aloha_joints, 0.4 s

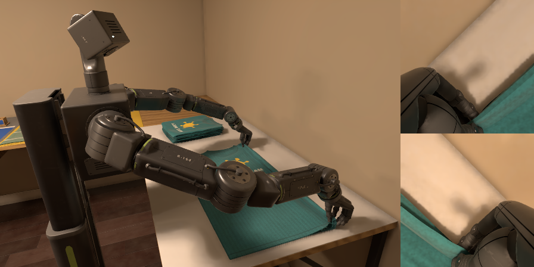R joints 64 32 -67 46 61 -48 14, 699 -313 25, -5 0 -100, 100 0 -5, 0, tips 13 30 105, 18 43 106, 1 42 105, -10 38 103, -24 40 92. L joints 80 29 -110 38 96 -34 14, 712 308 26, -5 0 -100, -100 0 5, 2, tips 12 -27 105, 18 -42 105, 3 -41 107, -10 -38 103, -23 -40 92. Torso joints 732. Base. Camera 109 -819 601, 28 89 -37, 95 -31 -5
[1.393, 0.499, -1.912, 0.669, 1.668, -0.594, 0.244, 0.03, 0.012, -0.027, 0.105, 0.018, -0.042, 0.105, 0.003, -0.041, 0.107, -0.010, -0.038, 0.103, -0.023, -0.040, 0.092, 1.125, 0.566, -1.169, 0.798, 1.064, -0.831, 0.242, 0.00, 0.013, 0.030, 0.105, 0.018, 0.043, 0.106, 0.001, 0.042, 0.105, -0.010, 0.038, 0.103, -0.024, 0.040, 0.092, 0.732, 0.000, 0.000, 0.000]

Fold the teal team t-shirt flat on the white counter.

[1.352, 0.429, -1.854, 0.516, 1.731, -0.622, 0.115, 0.00, 0.017, -0.061, 0.088, 0.016, -0.024, 0.096, 0.004, -0.029, 0.100, -0.010, -0.038, 0.102, -0.023, -0.040, 0.092, 1.137, 0.517, -1.161, 0.701, 1.083, -0.809, 0.185, 0.00, 0.017, 0.064, 0.087, 0.016, 0.025, 0.097, 0.004, 0.033, 0.101, -0.010, 0.038, 0.103, -0.024, 0.040, 0.092, 0.732, 0.000, 0.000, 0.000]
